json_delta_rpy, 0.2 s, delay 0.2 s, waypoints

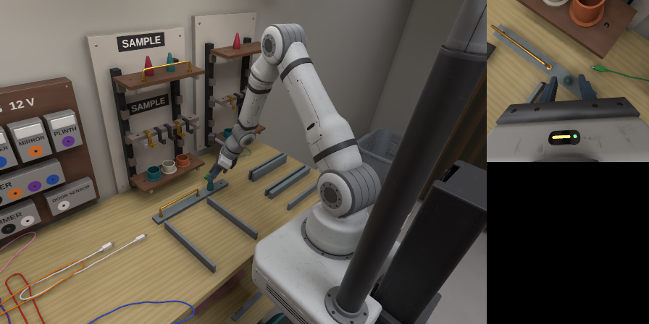R 590 -2 85, 36 35 -87, 70 -71 0, 41. Base. Camera -169 586 793, 59 -59 -55, -67 -74 8

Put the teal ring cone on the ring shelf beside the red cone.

{"arm": {"position": {"x": 0.6, "y": 0.2, "z": -52.4}}, "base": {"forward": -0.1, "left": 0.0, "turn_left": 0.0}}
